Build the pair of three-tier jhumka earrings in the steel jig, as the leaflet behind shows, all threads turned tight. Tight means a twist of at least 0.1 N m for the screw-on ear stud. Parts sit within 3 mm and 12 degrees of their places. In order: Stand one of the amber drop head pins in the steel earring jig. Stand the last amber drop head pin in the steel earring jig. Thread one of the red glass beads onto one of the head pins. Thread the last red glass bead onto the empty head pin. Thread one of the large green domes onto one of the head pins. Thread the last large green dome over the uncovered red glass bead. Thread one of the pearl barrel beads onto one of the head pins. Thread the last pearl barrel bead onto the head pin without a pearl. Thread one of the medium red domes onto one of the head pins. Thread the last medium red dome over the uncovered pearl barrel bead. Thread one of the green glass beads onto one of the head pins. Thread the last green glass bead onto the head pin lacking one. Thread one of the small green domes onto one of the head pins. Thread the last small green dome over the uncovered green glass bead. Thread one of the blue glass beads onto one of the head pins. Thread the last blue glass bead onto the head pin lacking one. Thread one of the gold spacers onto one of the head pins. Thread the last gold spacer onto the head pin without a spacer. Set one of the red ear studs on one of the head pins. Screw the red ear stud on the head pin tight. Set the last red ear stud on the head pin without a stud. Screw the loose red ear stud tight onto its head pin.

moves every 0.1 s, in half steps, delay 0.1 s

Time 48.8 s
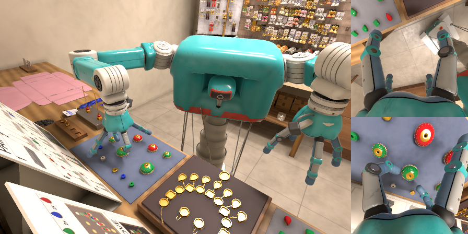C532 R461602368500600500558500419048t500468613i596500608m500530611r407500611e420556427 L575577337501600500403501524126t500573623i573500623m500427623r427500623e641544361

R499498501
hold
Rr498500498
Rr498500498
Rr498500498
R501502501t500504499i501500499m500495500r495500496
R501518501
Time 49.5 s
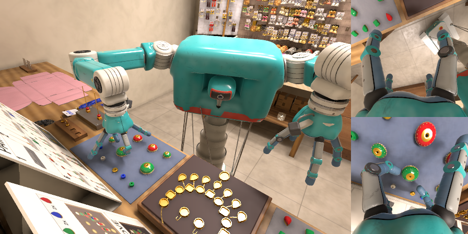C532 R461602368500600500558500419049t500469612i595500609m500531611r409500613e420557427 L575577337501600500403501524126t500573623i573500623m500427623r427500623e641544361

R501532501m500495500
R501528501t500502500m500495500
R501516501t500505500m500495500
R501508501t500506500m500495500
Rt500501500m500499500
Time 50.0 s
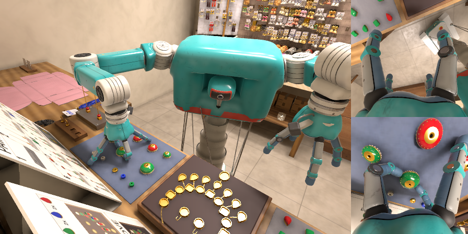C532 R461608368500600500558500419037t500474611i595500610m500524611r404500609e420560427 L575577337501600500403501524126t500573623i573500623m500427623r427500623e641544361

Rt500502499i500500499m500496498r501500500
Rt500503498i497500502m500493496r503500503
Ri495500504m500493497r506500505
Rt500504499i494500505r506500505
Ri494500505r507500505
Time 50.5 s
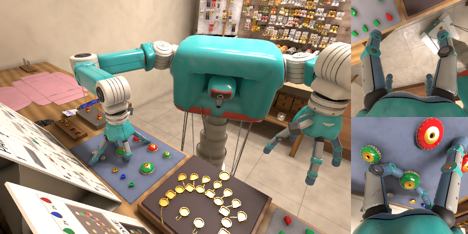C532 R461609368500600500558500419035t500475610i592500612m500523610r407500611e420560427 L575577337501600500403501524126t500573623i573500623m500427623r427500623e641544361

hold
hold
R501498501i493500505
R500490503
R500476503
R495454509500504500500r506500504
